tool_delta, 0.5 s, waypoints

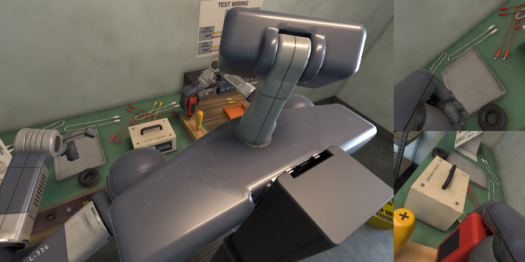R 12 632 739, -7 99 -15, -94 -11 -32, 36, tips 5 14 123, 20 63 126, 6 67 127, -14 55 122, -28 56 109. L -370 570 379, 0 100 0, 48 0 -88, 0, tips 21 -44 80, 18 -48 125, 6 -43 74, -10 -40 66, -22 -39 59. Base. Camera 789, 6 73 68, 100 -8 0

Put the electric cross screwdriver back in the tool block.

R500500499500500500512t501494500i500509499m500509499r500509500l500508500 L500500500t501499501i499500500m500500500r500500500l500500500 B500500500
